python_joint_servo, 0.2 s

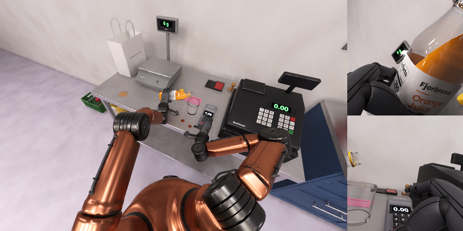R joints -106 -76 -136 142 -23 -109 -27, 423 -319 77, 83 -14 -54, 22 -81 54, 81, tips 13 -10 103, 18 89 104, 3 90 105, -11 90 102. L joints -29 84 -10 68 0 -57 6, 670 -204 102, 68 -50 -54, -58 8 -81, 63, tips 13 2 105, 17 -74 107, 3 -73 105, -11 -74 102. Torso joints 195. Camera 53 -24 678, 60 -20 -78, -31 -95 0
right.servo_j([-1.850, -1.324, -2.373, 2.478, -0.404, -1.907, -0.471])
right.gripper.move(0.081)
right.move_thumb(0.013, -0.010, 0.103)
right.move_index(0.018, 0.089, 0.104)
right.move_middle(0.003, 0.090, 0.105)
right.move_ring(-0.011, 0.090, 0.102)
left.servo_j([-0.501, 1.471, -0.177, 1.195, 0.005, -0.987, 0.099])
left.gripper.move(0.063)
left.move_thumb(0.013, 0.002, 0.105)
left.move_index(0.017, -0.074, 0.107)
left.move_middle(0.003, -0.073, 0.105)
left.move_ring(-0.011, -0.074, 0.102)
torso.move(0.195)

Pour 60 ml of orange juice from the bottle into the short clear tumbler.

right.servo_j([-1.850, -1.324, -2.374, 2.479, -0.405, -1.908, -0.471])
left.servo_j([-0.500, 1.490, -0.196, 1.181, -0.003, -1.011, 0.076])
left.gripper.move(0.048)
left.move_thumb(0.013, -0.028, 0.106)
left.move_index(0.017, -0.064, 0.107)
left.move_middle(0.003, -0.061, 0.103)
left.move_ring(-0.011, -0.069, 0.102)
